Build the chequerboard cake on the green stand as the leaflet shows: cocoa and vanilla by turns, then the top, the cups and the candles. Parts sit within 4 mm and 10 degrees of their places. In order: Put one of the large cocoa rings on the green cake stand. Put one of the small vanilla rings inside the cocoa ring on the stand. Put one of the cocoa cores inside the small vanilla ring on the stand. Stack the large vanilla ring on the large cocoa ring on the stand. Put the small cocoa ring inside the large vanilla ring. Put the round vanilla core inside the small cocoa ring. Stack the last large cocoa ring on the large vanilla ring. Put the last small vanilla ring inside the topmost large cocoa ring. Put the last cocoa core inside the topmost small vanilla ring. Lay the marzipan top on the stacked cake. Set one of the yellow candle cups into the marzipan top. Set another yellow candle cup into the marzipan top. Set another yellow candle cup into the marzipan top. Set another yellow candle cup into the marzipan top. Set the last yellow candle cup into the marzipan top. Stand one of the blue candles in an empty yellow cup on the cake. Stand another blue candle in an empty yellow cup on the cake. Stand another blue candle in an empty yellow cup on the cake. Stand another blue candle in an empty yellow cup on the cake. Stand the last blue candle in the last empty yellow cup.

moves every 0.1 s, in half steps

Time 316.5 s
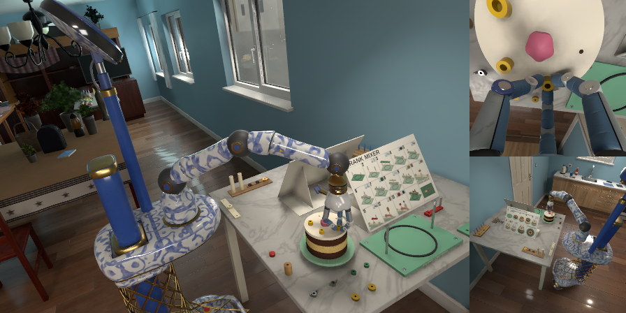C524 R563681474500600500600500510013t500486646i512507646m488507646e488599498

R500498500t500499500i501500500m499500500
Rt500499500i501501500m499500500
Rt500498500i501501500m498501500
Rt500498500i502501500m498501500
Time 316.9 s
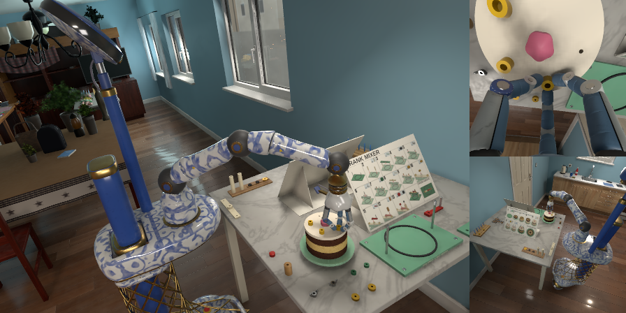C524 R563681474500600500600500510017t500484646i514508646m486508646e488599498

Rt500494500i505503500m495503500
Rt500494500i506503500m494503500
Ri505503500
Rt500497501m497502501
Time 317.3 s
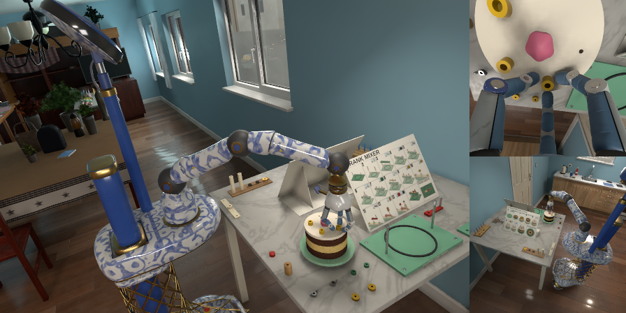C524 R563681474500600500600500510029t500478646i519511646m481511646e488599498

hold
hold
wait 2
R500494500
R500478500
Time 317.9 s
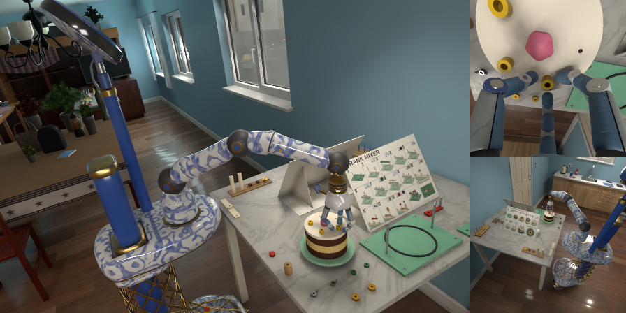C524 R563680474500600500600500510032t500476647i521512646m479512647e488599498

R496462502
R483446517
R468440536
R449452559
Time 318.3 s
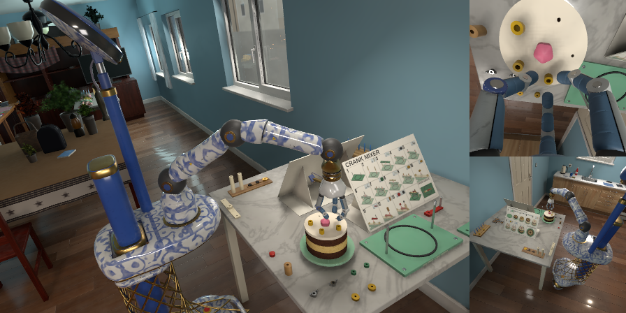C524 R558669479500600500600500510032t500476647i520512646m479512647e483590501

R434474576
R428490582
R428498586
R431502588500500502500
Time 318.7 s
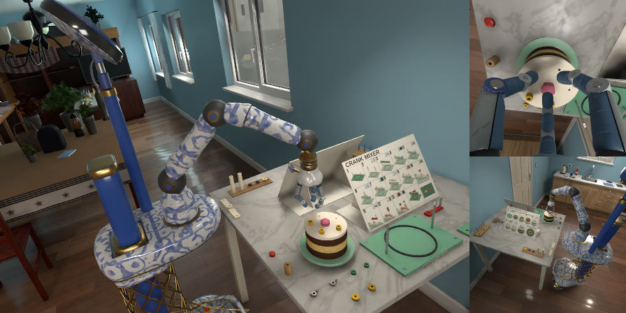C524 R542667497501600500600499510032t500476647i520512646m479512647e470573511

R433502592
R437504593
R439506595
R441508595
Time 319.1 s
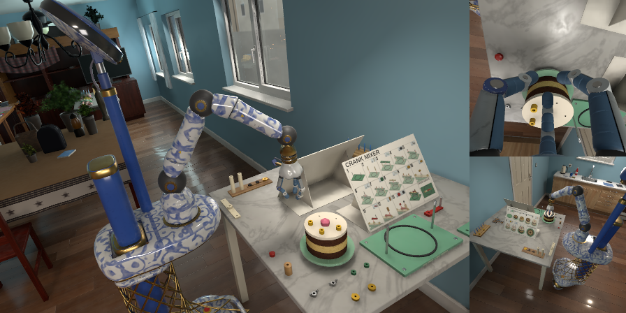C524 R528668517501600500600499510032t500476647i521512646m479512647e459564519

R443508595
R445508595
R445510595
R443512595
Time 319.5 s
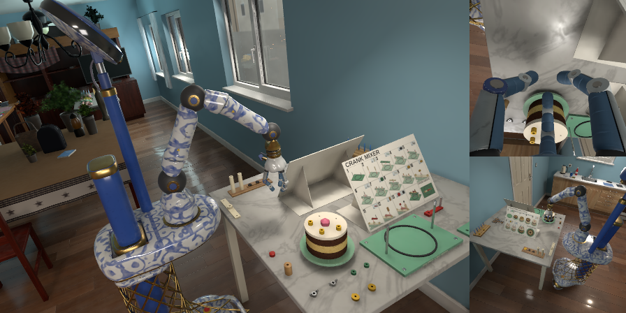C524 R515670537501600500600499510032t500476647i521512646m479512647e451560526

R441512593
R445510589
R450510583
R461508564
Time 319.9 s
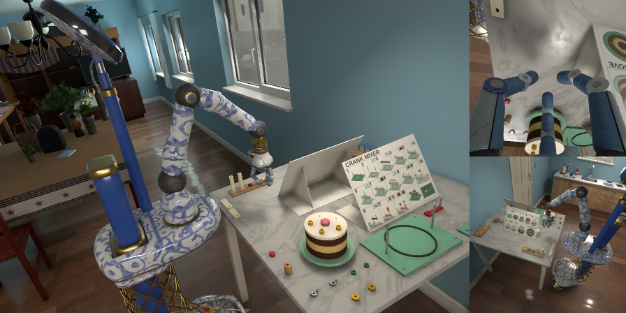C524 R504673556501600499600499510032t500476647i521512646m479512647e445559531

R472506544
R485502523
hold
hold
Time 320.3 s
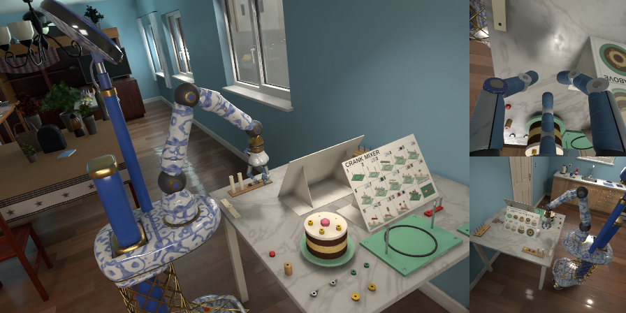C524 R501673560500600500600500510032t500476647i521512646m479512647e444558533

hold
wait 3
R502500498
hold
R500500500
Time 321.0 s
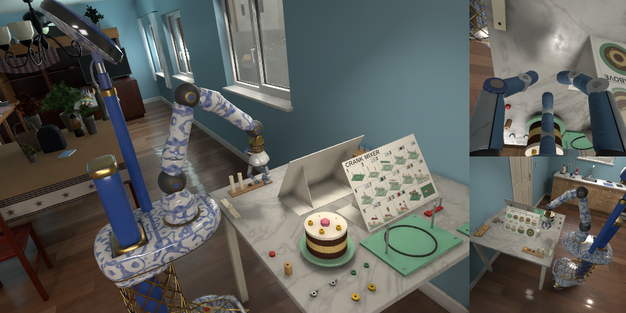C524 R501673560500600500600500510032t500476647i521512646m479512647e444558533

hold
hold
B500501500
B499504498
B499509495
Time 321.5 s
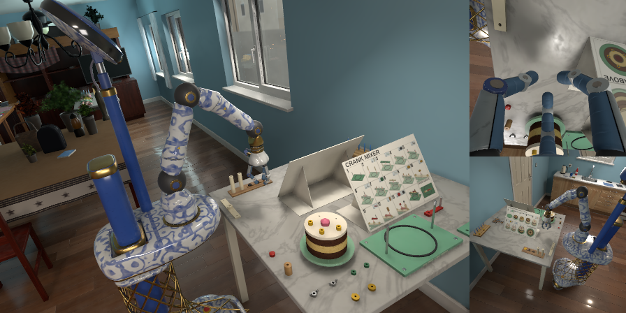C524 R500673560500600500600500509032t500476647i521512646m479512647e444558533

B498514493
B497519491
B497524488
B497528486
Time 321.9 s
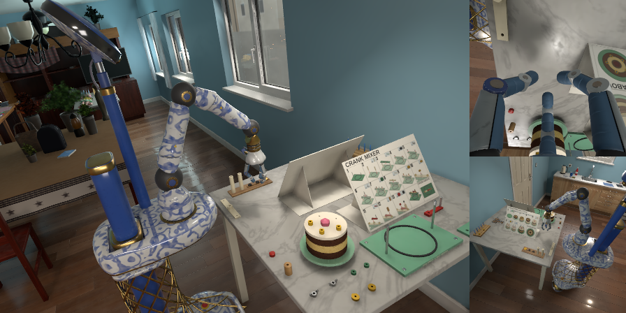C524 R497673565500600500600500506032t500476647i521512646m479512647e440558539

B496531484
B495535483
B495539481
B495542479
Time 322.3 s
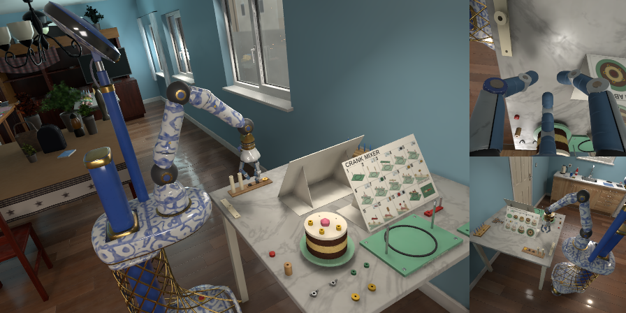C524 R491673573500600500600500501032t500476647i521512646m479512647e433558550

B495545478
B494547477
B494548476
B494550475
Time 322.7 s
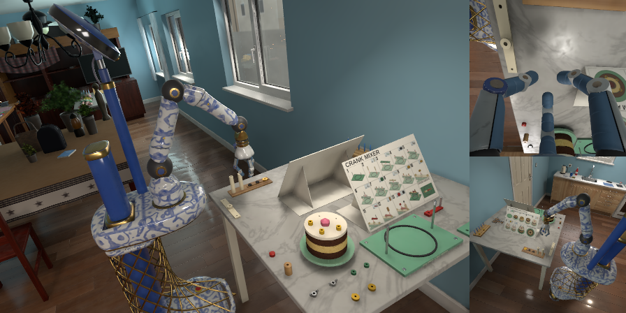C524 R484673584500600500600500494032t500476647i521512646m479512647e425558564

B494551475
B494551475
B494550475
B494550475
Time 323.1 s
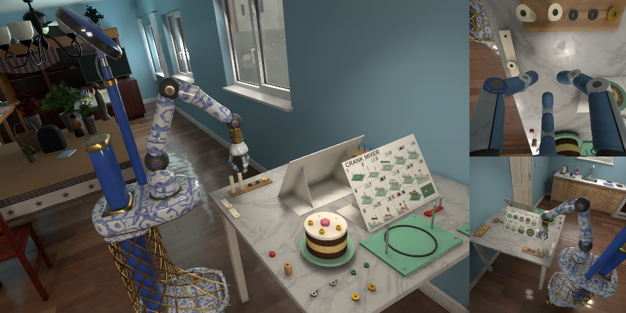C524 R478673596500600500599500486032t500476647i521512646m479512647e418558582

B494548476
B494546477
B494545478
B495542480
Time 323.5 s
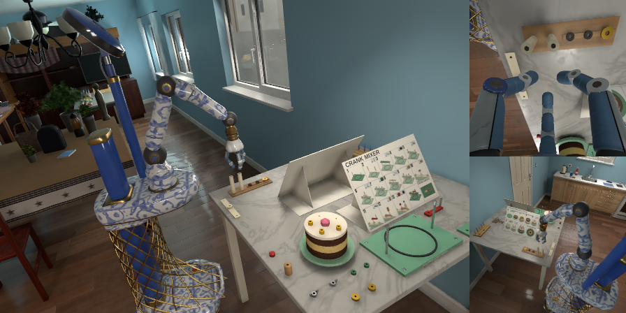C524 R473673608500600500598500479032t500476647i521512646m479512647e412558598

B495539481
B496535482
B496532484
B496527486
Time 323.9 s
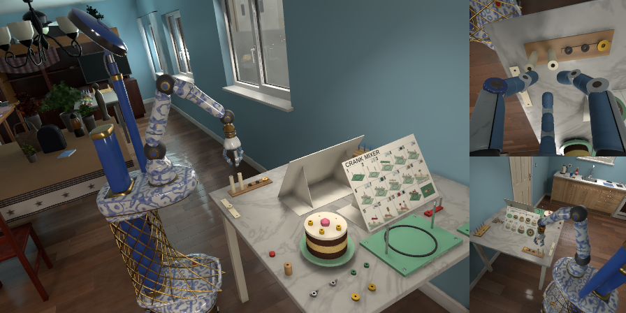C524 R470673617500600500597500474032t500476647i521512646m479512647e408558610

B497523488
B498519491
B498514493
B498509496
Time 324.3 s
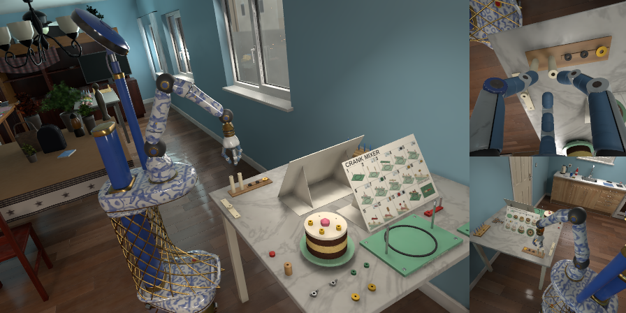C524 R469673621500600500596500472032t500476647i521512646m479512647e406558617

hold
hold
hold
hold
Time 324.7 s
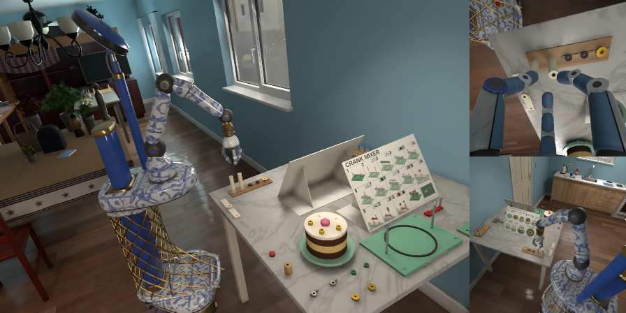C524 R468673622500600500596500472032t500476647i521512646m479512647e406558618

hold
B500501499
B501504495
B503510489
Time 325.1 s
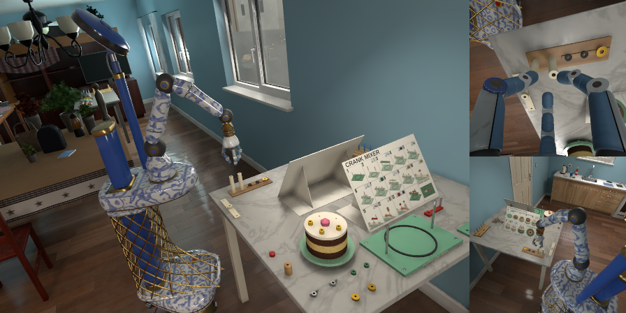C524 R469673622500600500596500471032t500476647i521512646m479512647e406558618

B506516483
B508522476
B509528470
B511534464
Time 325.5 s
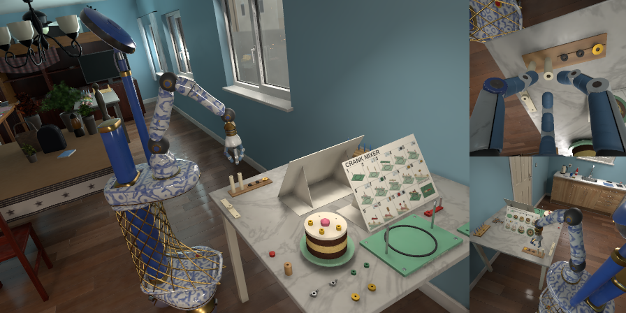C524 R472673623500600500593500463032t500476647i521512646m479512647e409558624

B514539458
B515543453
B517548448
B519551444
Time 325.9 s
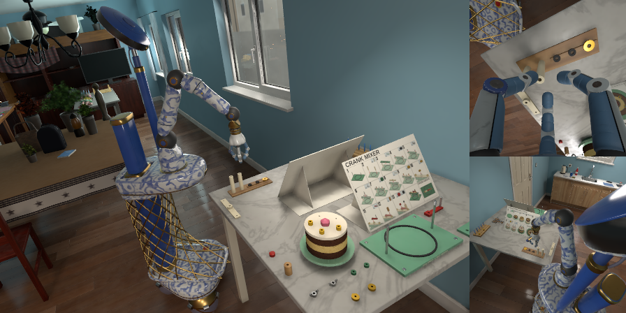C524 R478673626500600500587500450032t500476647i521512646m479512647e416558636

B520555441
B522559436
B523560434
B524563431
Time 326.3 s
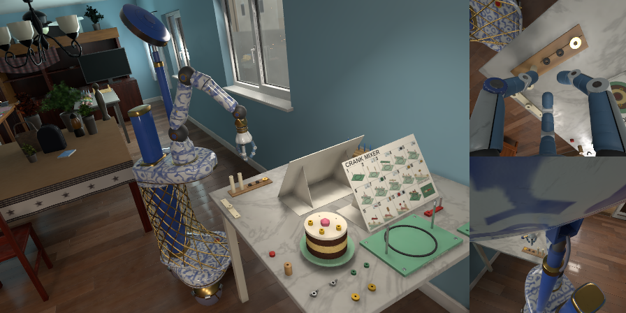C524 R488673628500600500575500434032t500476647i521512646m479512647e428558649

B524565429
B524565429
B525566428
B525566428
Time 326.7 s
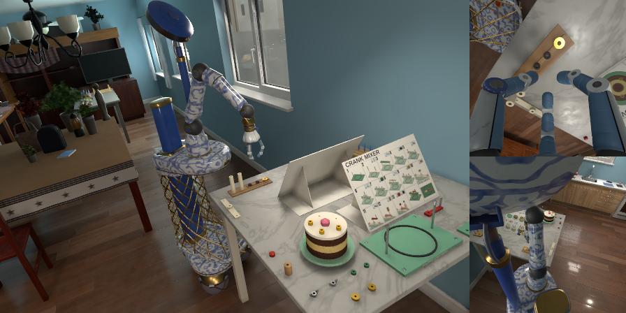C524 R498673628500600500559500419032t500476647i521512646m479512647e444558662

B525564430
B524563431
B523561433
B522559435
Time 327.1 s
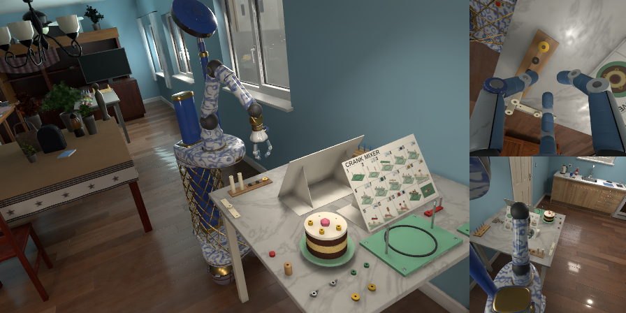C524 R507673626500600500541500409032t500476647i521512646m479512647e462558671

B521557438
B519553443
B518549447
B516544452
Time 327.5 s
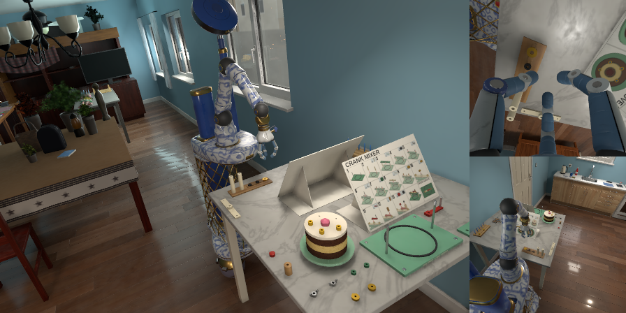C524 R515673623500600500525500403032t500476647i521512646m479512647e478558675

B514540456
B512535462
B510530468
B508525474
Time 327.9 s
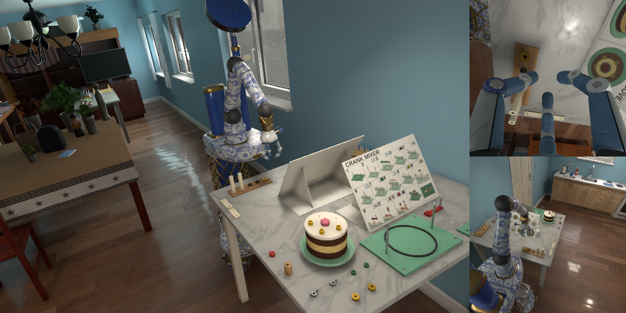C524 R520673621500600500514500401032t500476647i521512646m479512647e489558676

B506518481
B504512487
B502507493
hold
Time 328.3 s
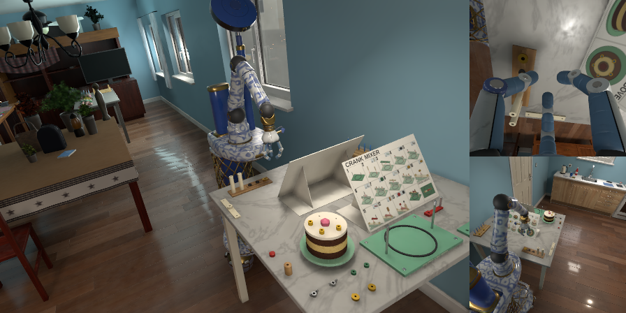C524 R521673620500600500511500401032t500476647i521512646m479512647e493558676

hold
hold
R519504511
R541508526
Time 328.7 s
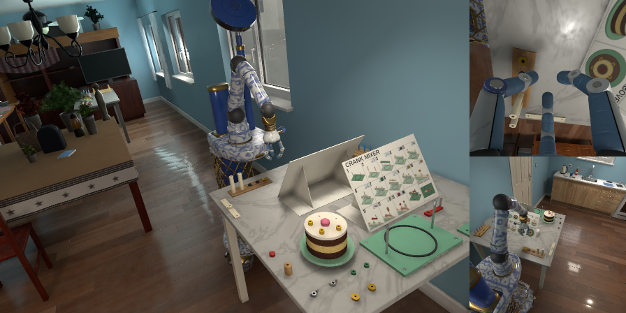C524 R524674621500600500511500401032t500476647i521512646m479512647e494558676

R562510539
R577514550
R585516556
R589516557
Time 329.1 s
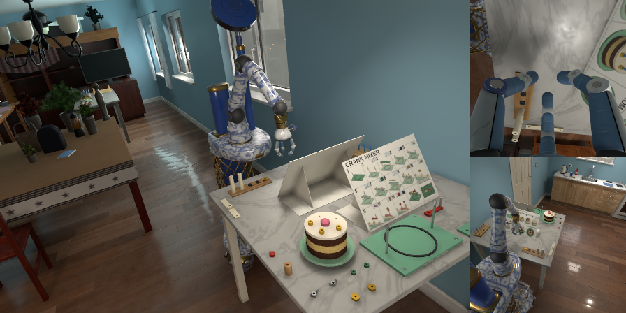C524 R540677632499600499511499401032t500476647i521512646m479512647e500559678

R591516557
R591516557
R591516559
R589516559
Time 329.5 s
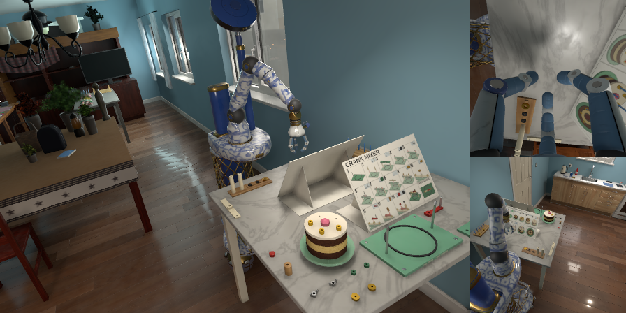C524 R560681646499600499511499401032t500476647i521512646m479512647e510562680

R589518557502500498500
R591518557
R591516557
R589516557
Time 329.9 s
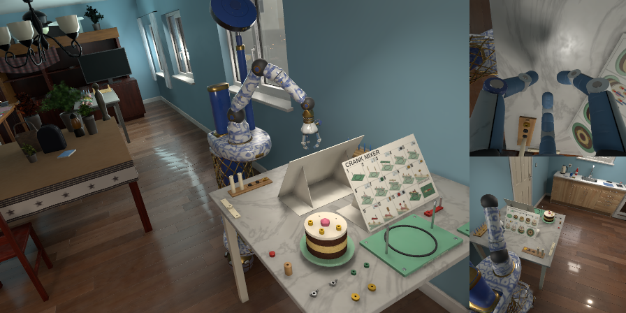C524 R580684659499600500511500401032t500476647i521512646m479512647e522568682

R589516557
R589516557
R591516557
R591518557500502498500
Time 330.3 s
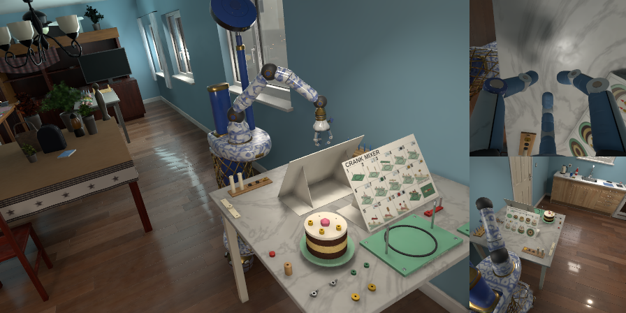C524 R599688671499600500510500401032t500476647i521512646m479512647e534576686

R591518557
R589516557
R589518557
R587520555
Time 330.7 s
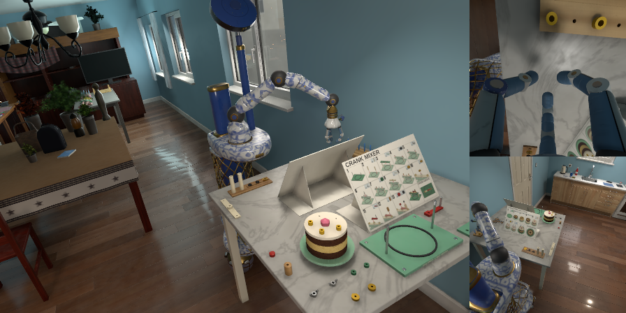C524 R619692685499600500510500400032t500476647i521512646m479512647e547589692

R583524552
R574526544
R554530531
R531530518
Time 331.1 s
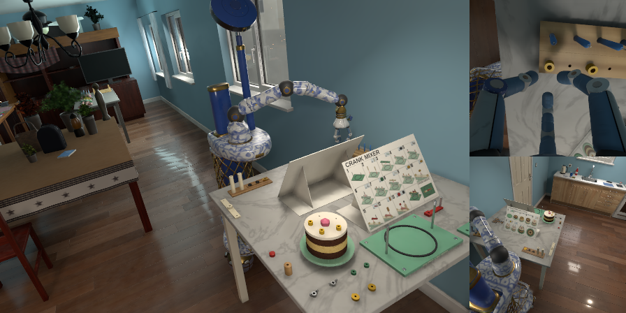C524 R632698694499600499510500400032t500476647i521512646m479512647e556606698

R512518507
hold
hold
hold
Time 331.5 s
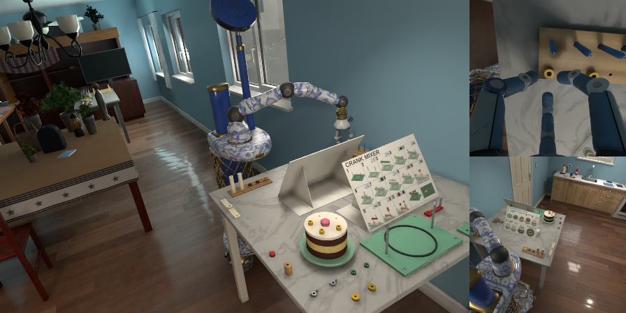C524 R633700694500600500510500400032t500476647i521512646m479512647e557608698

hold
R502512498
R504526498
R502536498
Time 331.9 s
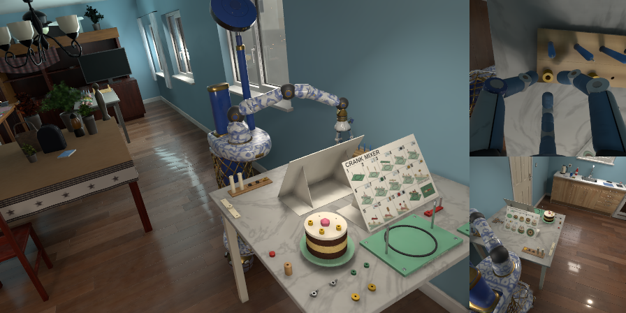C524 R634704694500600500510500400032t500476647i521512646m479512647e558610698

R500536500
R500526500
R500512500
hold
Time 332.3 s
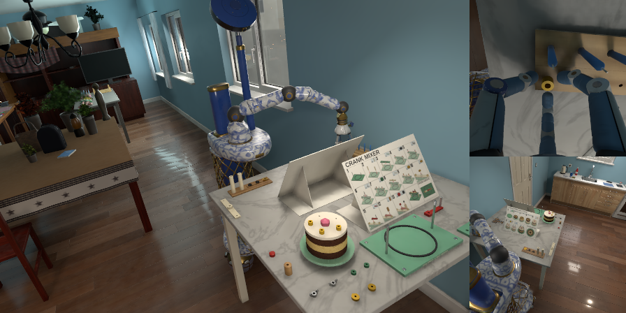C524 R634708694500600500510500400032t500476647i521512646m479512647e559614698

R500500500
hold
hold
Rt500504500i499499501m503498500
Rt500509500i494497501m508496500
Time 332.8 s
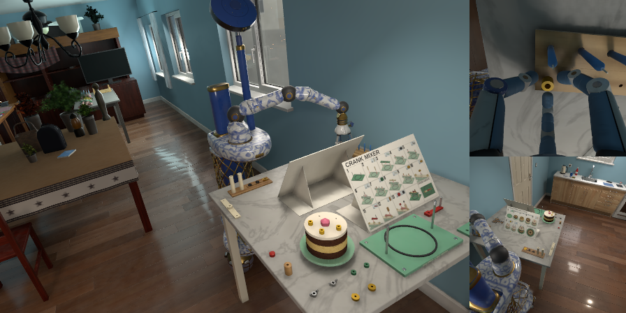C524 R634708694500600500510500400031t500477647i520512646m480512647e559614698

Rt500511500i490495501m510494500
Rt500504498i496498498m504498498
Rt500507497i491495496m509495496
Rt500503499i497498499m503498499
